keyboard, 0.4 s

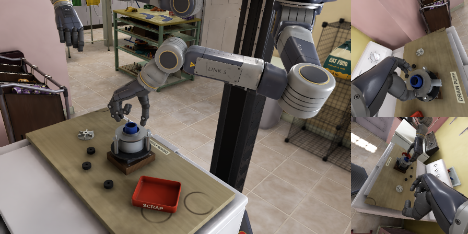R -312 294 927, 0 100 0, 53 0 -85, 16, tips 17 25 107, 17 68 108, 6 43 74, -10 40 66, -22 39 60. L -97 399 676, 0 100 0, 95 0 -32, 56, tips 15 -11 124, 24 -82 125, 6 -82 125, -10 -40 66, -21 -39 60. Base. Camera 567, 4 49 87, 100 -7 0

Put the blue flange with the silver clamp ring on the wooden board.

L> a1 f18 w1 x27 thumb 0 -14 0 index 0 15 0 middle 0 15 0
